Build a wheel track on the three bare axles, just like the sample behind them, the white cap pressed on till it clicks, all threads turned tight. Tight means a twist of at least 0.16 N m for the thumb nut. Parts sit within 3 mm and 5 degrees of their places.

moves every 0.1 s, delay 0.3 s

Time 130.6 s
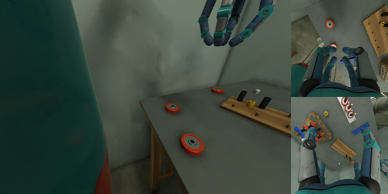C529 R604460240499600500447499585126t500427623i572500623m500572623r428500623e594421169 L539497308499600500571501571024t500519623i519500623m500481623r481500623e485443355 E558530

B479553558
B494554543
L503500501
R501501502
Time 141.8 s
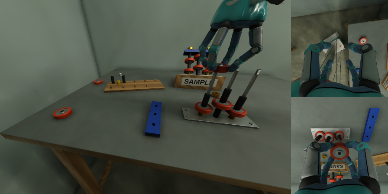C529 R546511314500600500443500582042t500473623i527500622m500528622r472500622e608426294 L412497281500600500453500588057t500535623i535500623m500464623r465500624e365445226 E485530

R500524499e492506510 L514523520500507500500
R501531500e488510513 L520534529500509500500
R500530500t500509496i486500495m500486495r514500495e490510513 L524539533500511500500
R500523499t500503499i495500499m500495499r505500499 L526543534500513500500
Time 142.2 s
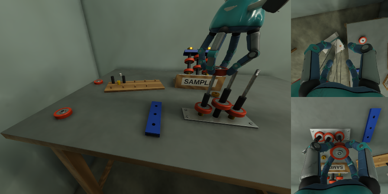C529 R546514314500600501443499582042t500473623i527500622m500528622r472500622e608427295 L414501284500600500456500590057t500535623i535500623m500464623r465500624e366446228 E485530

R501515499t500499500i501500500m500501500r499500500 L526543536501513500500
R501508499t500498500i502500500m500502500r498500500 L525542535501512500500
R500501499t500497500i503500500m500503500r497500500 L523538531501511500500
R500489499t500496500i504500500m500504500r496500500 L519531525501509500500
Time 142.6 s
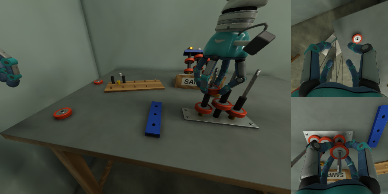C529 R546526314500600500443500582043t500472623i528500623m500528623r472500623e604431300 L424518299500600499472501596057t500535623i535500623m500464623r465500624e372454246 E485530

R500478499t500495500i505500500m500505500r495500500 L514522518501507500500
R500466499 L508511509
R500457499i503500500
R502451500e511484480
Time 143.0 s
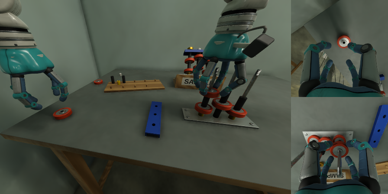C529 R546526314500600500443500582050t500469623i531500623m500531623r469500623e604431300 L432533310500600499485500599057t500535623i535500623m500464623r465500624e382465260 E485530

R504450500 Le500495500
R510460502
R516473503
R512486502
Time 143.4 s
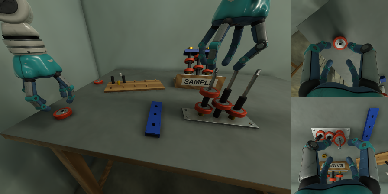C529 R546507314500600500443499582057t500465623i535500623m500535623r465500623e609425293 L434536313500600500488500599057t500535623i535500623m500464623r465500624e385467262 E485530

hold
R500499500
hold
hold
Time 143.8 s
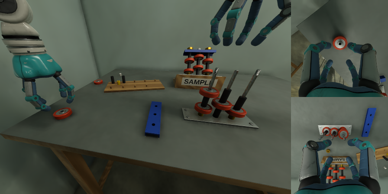C529 R551497315499600500443500582057t500465623i535500623m500535623r465500623e615424287 L434536313500600500488500599057t500535623i535500623m500464623r465500624e385466262 E485530

hold
L497513503
L494526507t500496500i496500500m500504500r505500500
L495529505t500495500i495500500m500505500r506500500
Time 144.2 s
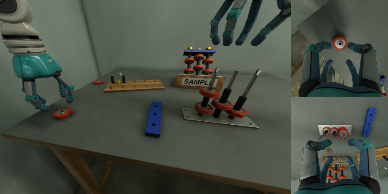C529 R551497315500600500443500582057t500465623i535500623m500535623r465500623e615424287 L434536313500600500488500599057t500535623i535500623m500464623r465500624e385466262 E485530

L499522501t500495500i495500500m500505500r506500500
L500512499t500495500i495500500m500505500r506500500
Lt500495500i495500500m500505500r506500500
Lt500495500i495500500m500505500r506500500
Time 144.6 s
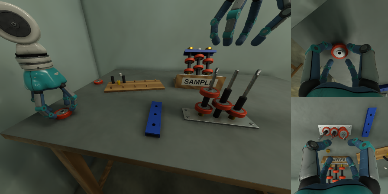C529 R551497315500600500443500582057t500465623i535500623m500535623r465500623e615424287 L432546315500600500488500599050t500532623i532500623m500468623r469500624e386471263 E485530

L501497499t500498499i496500499m500504499r505500498
L502487500t500493497i488500496m500511496r512500495
L505474500500501500500t500487495i481500492m500519492r519500491
L512460500t500486495i479500491m500520492r521500491
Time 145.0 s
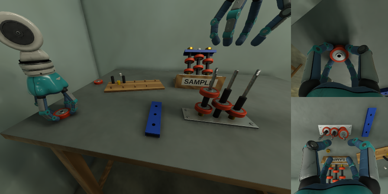C529 R551497315500600500443500582057t500465623i535500623m500535623r465500623e615424287 L432548315500600500488500599044t500528624i529500624m500471624r472500624e386473263 E485530

L519453500500501500500
L527448501500502500500
L534447501
L538448501500501500500
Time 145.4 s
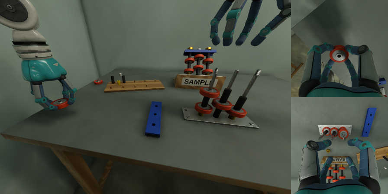C529 R551497315500600500443500582057t500465623i535500623m500535623r465500623e615424287 L436536315500600500489500599041t500527623i528500623m500472623r474500623e387468264 E485530

L539450501500502500500
L538454501
L534459500500501500500
L527467500500501500500
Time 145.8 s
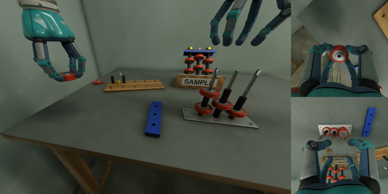C529 R551497315500600500443500582057t500465623i535500623m500535623r465500623e615424287 L450514316500600500491500600041t500527623i528500623m500472623r474500623e394458268 E485530

L520475500
L511486500
hold
hold
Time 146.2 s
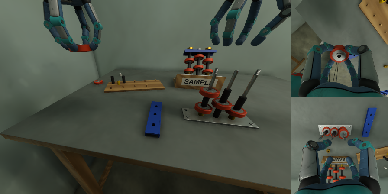C529 R551497315500600500443500582057t500465623i535500623m500535623r465500623e615424287 L464499317500600500494500600041t500527623i528500623m500472623r474500623e405449273 E485530

hold
B500500498
B500500492
B500500482
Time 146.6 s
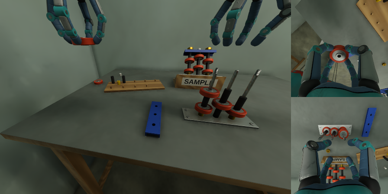C529 R551497315500600500443500582057t500465623i535500623m500535623r465500623e615424287 L466497317500600500494500600041t500527623i528500623m500472623r474500623e408447273 E485530

B500500471
R502498498 L502498498 B500499462
B500497455
B501496448
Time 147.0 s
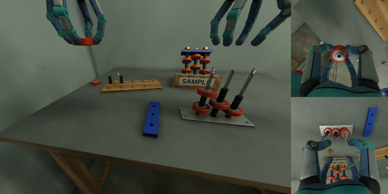C529 R551497315500600500443500582057t500465623i535500623m500535623r465500623e615424287 L465497317500600500493500600041t500527623i528500623m500472623r474500623e408447273 E485530

B501495440
R501499499 L501499500500501500500 B501493435
B501491432
B500488429
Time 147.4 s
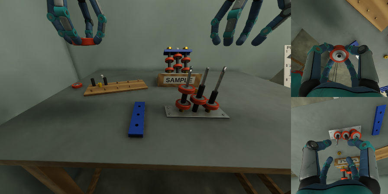C529 R551497315500600500443500582057t500465623i535500623m500535623r465500623e613424290 L466497317500600500494500600041t500527623i528500623m500472623r474500623e407447271 E485530

L500499501 B500486427
B499483424
R501499500500501500500 B499480425
L500499500 B499478424
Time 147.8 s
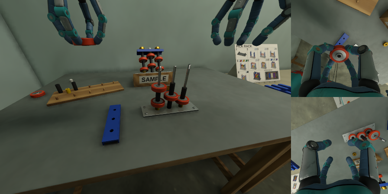C529 R551497315500600500443500582057t500465623i535500623m500535623r465500623e613424290 L466497317500600500494500600041t500527623i528500623m500472623r474500623e406447270 E485530

B500475422
B501472426
B501469429
B502467434
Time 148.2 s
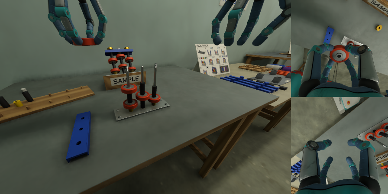C529 R551497315500600500444500583057t500465623i535500623m500535623r465500623e615424287 L466497317500600500494500600041t500527623i528500623m500472623r474500623e408447274 E485530

B503465434
B505463436
B507460454
B507459471
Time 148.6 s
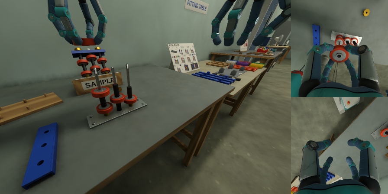C529 R551497315500600500444500583057t500465623i535500623m500535623r465500623e613424290 L466497317500600500494500600041t500527623i528500623m500472623r474500623e407447270 E485530

R498499500 B506457485
R498499500500499499500 B504456491
R500498498 B503455494
R501498498500500500500 L500497497 B502455497
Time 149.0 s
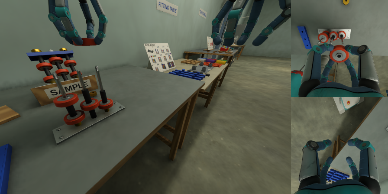C529 R551497315499600500444500583057t500465623i535500623m500535623r465500623e615424287 L466497317500600500494500600041t500527623i528500623m500472623r474500623e408447273 E485530

hold
hold
hold
B500500500 E506500
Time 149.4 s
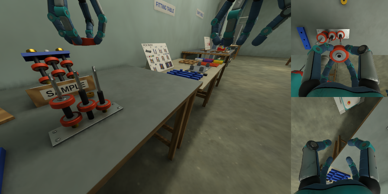C529 R551497315500600500443500582057t500465623i535500623m500535623r465500623e615424287 L466497317500600500494500600041t500527623i528500623m500472623r474500623e408447273 E485530

E526500
E557500
R499498499 L499498498 E591500
L498499500 E619500
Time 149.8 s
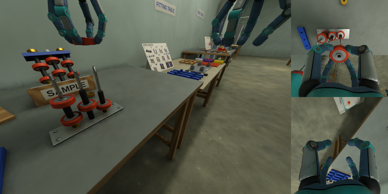C529 R552497315500600500444500583057t500465623i535500623m500535623r465500623e615424286 L467497317500600500496500600041t500527623i528500623m500472623r474500623e408447274 E486530

E637500
E641500
R500499497 Lt500487494m501519492r519500492 E631500
R500499498 L501498499 E607500
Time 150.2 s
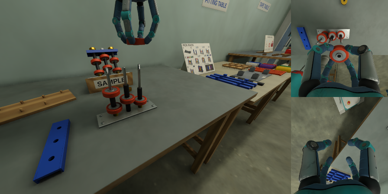C529 R580497289500600500480500598057t500465623i535500623m500535623r465500623e628424238 L502497323500600500533500594041t500527623i528500623m500472623r474500623e432447306 E508530

E573500
hold
hold
hold
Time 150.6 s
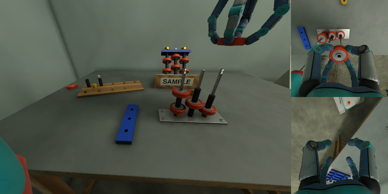C529 R599497244500600500529500596057t500465623i535500623m500535623r465500623e617424177 L547496312500600500574500567041t500527622i528500623m500472623r473500623e477447329 E536530

L499499500
hold
hold
hold
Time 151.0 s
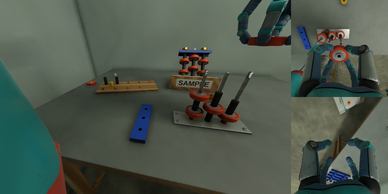C529 R601497231500600500541500591057t500465623i535500623m500535623r465500623e609424162 L558496305500600500583500556041t500527622i528500623m500472623r473500623e491447332 E544530

L502506499
L504514499
L503518500
L501518500
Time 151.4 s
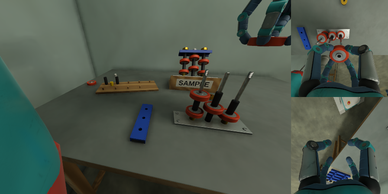C529 R601497231500600500541500591057t500465623i535500623m500535623r465500623e609424161 L558497305500600500583500556041t500527622i528500623m500472623r473500623e491447332 E544530

L500514499
L499508499
L499503499
hold
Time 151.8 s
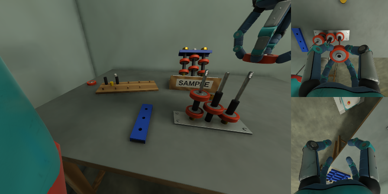C529 R601497231500600500541500591057t500465623i535500623m500535623r465500623e609424161 L559505305500600500583500556041t500527622i528500623m500472623r473500623e492451332 E544530

hold
hold
L500500500
L501501501
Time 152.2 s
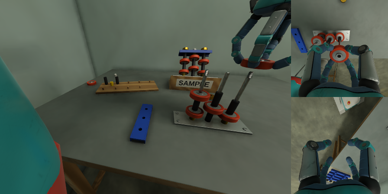C529 R601497231500600500541500591057t500465623i535500623m500535623r465500623e609424161 L559506305500600500583500556041t500527622i528500623m500472623r473500623e492453332 E544530

L500503501
L500504500
L499504499
L499504499
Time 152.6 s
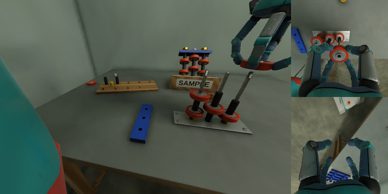C529 R601497231500600500541500591057t500465623i535500623m500535623r465500623e609424161 L560507305500600500583500556041t500527622i528500623m500472623r473500623e492453332 E544530

L499504499
L499503499
hold
hold
